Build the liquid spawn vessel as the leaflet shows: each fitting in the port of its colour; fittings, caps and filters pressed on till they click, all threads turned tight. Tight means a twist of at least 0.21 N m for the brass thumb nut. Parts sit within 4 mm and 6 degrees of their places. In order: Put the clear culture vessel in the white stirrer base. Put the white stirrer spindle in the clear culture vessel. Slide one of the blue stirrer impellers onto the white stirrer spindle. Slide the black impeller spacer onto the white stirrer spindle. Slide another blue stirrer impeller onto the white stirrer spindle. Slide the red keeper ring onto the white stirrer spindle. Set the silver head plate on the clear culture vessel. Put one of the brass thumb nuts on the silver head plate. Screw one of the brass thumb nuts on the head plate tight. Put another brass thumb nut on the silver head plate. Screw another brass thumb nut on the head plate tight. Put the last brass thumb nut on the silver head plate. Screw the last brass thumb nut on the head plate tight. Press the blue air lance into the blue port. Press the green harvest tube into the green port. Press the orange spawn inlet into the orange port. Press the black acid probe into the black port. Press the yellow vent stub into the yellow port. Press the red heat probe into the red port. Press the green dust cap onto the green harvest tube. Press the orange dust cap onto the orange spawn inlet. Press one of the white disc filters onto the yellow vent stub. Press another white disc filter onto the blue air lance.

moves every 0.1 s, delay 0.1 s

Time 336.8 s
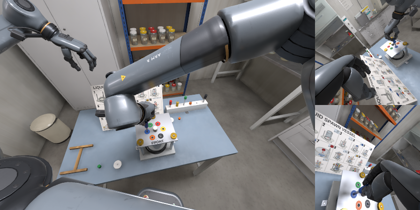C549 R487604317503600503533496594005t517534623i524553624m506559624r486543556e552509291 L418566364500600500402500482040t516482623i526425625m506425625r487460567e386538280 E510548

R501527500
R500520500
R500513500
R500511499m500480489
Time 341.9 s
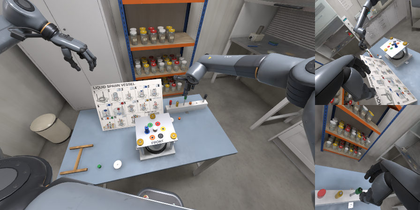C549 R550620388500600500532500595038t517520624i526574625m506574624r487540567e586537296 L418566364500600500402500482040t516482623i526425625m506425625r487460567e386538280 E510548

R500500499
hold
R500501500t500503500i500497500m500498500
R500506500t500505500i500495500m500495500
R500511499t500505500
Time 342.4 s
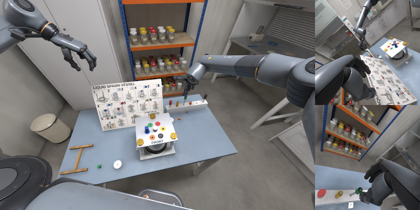C549 R550621388500600500532500595035t517521624i526573625m506573624r487540567e585537296 L418566364500600500402500482040t516482623i526425625m506425625r487460567e386538280 E510548

R500516498t500505500i500495500m500495500
R500519499t500504500i500495500m500495500
R500518500t500504500i500495500m500495500
R500514500t500504500i500495500m500495500
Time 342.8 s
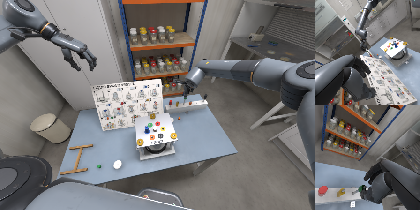C549 R550628388500600500532500595023t517527624i525566625m506566624r487540567e584541297 L418566364500600500402500482040t516482623i526425625m506425625r487460567e386538280 E510548

Rt500504500i500495500m500495500
R500501500t500504500i500495500m500495500
Rt500505500i500495500m500495500
R500500499t500503500i500495500m500498500
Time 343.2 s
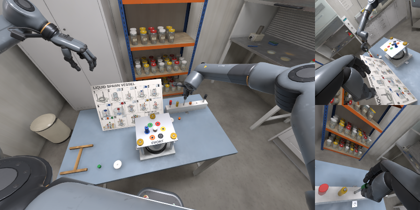C549 R550631388500600500532500595012t517531624i525560625m506560625r487540567e584542297 L418566364500600500402500482040t516482623i526425625m506425625r487460567e386538280 E510548

Rt500500499m500501500
Rt501514495i500494497m500494497r500500499
Rt503527490i499489495m500488494r500500497
Rt503527490i499489495m500487494
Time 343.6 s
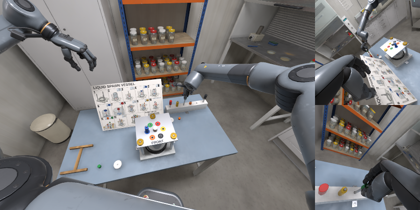C549 R550631388500600500532500595009t517533623i524558624m506559624r487540566e584542297 L418566364500600500402500482040t516482623i526425625m506425625r487460567e386538280 E510548

R500500500500499500500t503524491r500500497
R500498500r500500497
R500489500r500500497
R500479500r500500497
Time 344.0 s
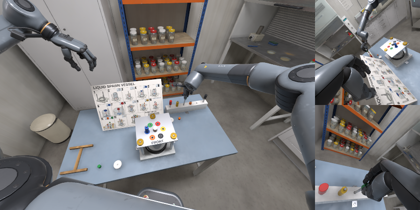C549 R550630388500600500532500595008t517534623i524558624m506559624r487540562e585541297 L418566364500600500402500482040t516482623i526425625m506425625r487460567e386538280 E510548

R500469500
R500462499t503525490i499488495r500501497
R497459496500497500500
R492458491500492500500
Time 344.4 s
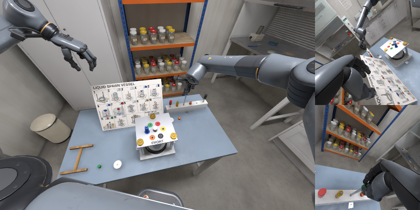C549 R550616387500600500531500595008t517534623i524558624m506559624r487541559e588533294 L418566364500600500402500482040t516482623i526425625m506425625r487460567e386538280 E510548

R483459482500488500500i499487495m500487494r500501499
R474458472500485500500
R469459466499484500500t503527488m500486493r500501499
R466462464499484500500t504530486i499485493m500484492r500501499e508477484
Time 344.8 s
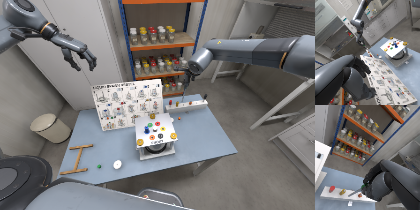C549 R541597378500600501512499599008t517534623i524558624m506559624r487542557e594523287 L418566364500600500402500482040t516482623i526425625m506425625r487460567e386538280 E510548

R465465463499483500500t504533484i499483492m500483491e506478485
R464466462499483500500t504532485i499483493
R463468461499484500500
R463471460499484500500
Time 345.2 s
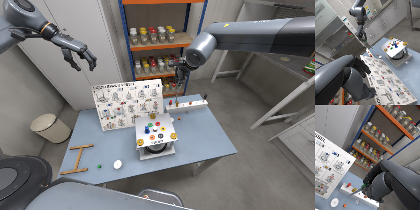C549 R523581359500600500484500599007t517535623i524558624m506560624r486543556e596514281 L418567364500600500402500482040t516482623i526425625m506425625r487460567e386538280 E510548

R463473459499483501500
R461476459499483501500
R460481457500482500500
R459488456500481500500e492492500
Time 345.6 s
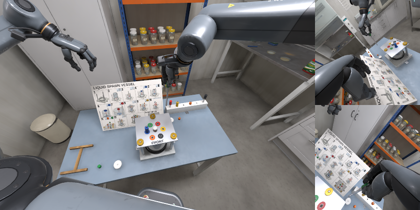C549 R508571343500600501462500593007t517535623i524558624m506560624r486543556e595511279 L418567364500600500402500482040t516482623i526425625m506425625r487460567e386538280 E510548

R462501460499480500500e491497504
R466514465499481501500
R478525477499486501500
R490528489499492501500
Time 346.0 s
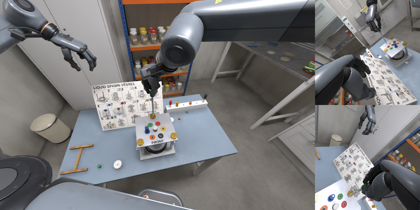C549 R493573327500600501438500578007t517535623i524558624m506560624r486543556e592511282 L418566364500600500402500482040t516482623i526425625m506425625r487460567e386538280 E510548

R498523497500496501500
R501516499
R501510499500500500500
R500506499
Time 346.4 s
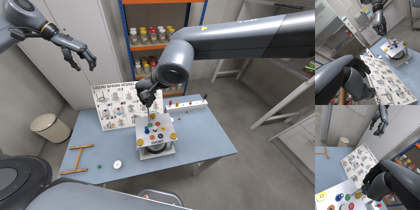C549 R492582325500600500434500575007t517535623i524558624m506560624r486543556e591514284 L418566364500600500402500482040t516482623i526425625m506425625r487460567e386538280 E510548

hold
hold
hold
R501501500
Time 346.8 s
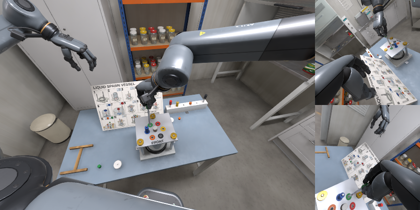C549 R492583325500600500434500575007t517535623i524558624m506560624r486543556e591514284 L418566364500600500402500482040t516482623i526425625m506425625r487460567e386538280 E510548

R501502500502500500500
R501503500
R501504499502500500500
R501507499
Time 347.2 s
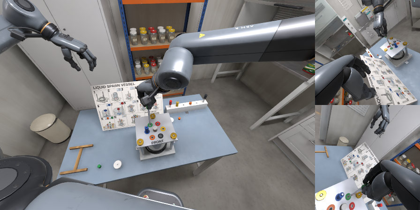C549 R492585325500600503434498575007t517535623i524558624m506560624r486543556e591514284 L418566364500600500402500482040t516482623i526425625m506425625r487460567e386538280 E510548

R501509500
R501509500
R500508500e498499501
hold
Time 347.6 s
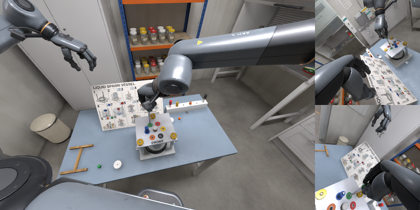C549 R492589325500600503434498575007t517535623i524558624m506560624r486543556e591515285 L418566364500600500402500482040t516482623i526425625m506425625r487460567e386538280 E510548

R500501500
hold
hold
R501509500
R500520499
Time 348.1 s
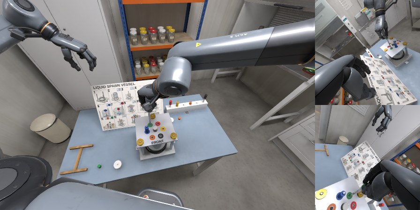C549 R492589325500600503434497575007t517535623i524558624m506560624r486543556e590515285 L418566364500600500402500482040t516482623i526425625m506425625r487460567e386538280 E510548

R500528499
R500531500
R500533500
R500533499
